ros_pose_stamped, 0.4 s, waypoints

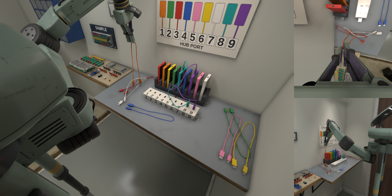R 690 175 306, 26 5 -96, -96 -10 -27, 3. Base. Camera 168 -330 534, 58 47 -66, 60 -80 -4
pose: {position: {x: 0.6898, y: 0.1748, z: 0.3059}, orientation: {x: -0.736, y: 0.664, z: -0.082, w: 0.107}}
gripper: {position: 0.0030}
base: {forward: 0.0000, left: 0.0000, turn_left: 0.000}

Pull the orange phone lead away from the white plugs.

pose: {position: {x: 0.6891, y: 0.1691, z: 0.3339}, orientation: {x: -0.735, y: 0.655, z: -0.138, w: 0.104}}
gripper: {position: 0.0060}
base: {forward: -0.0005, left: -0.0001, turn_left: 0.000}
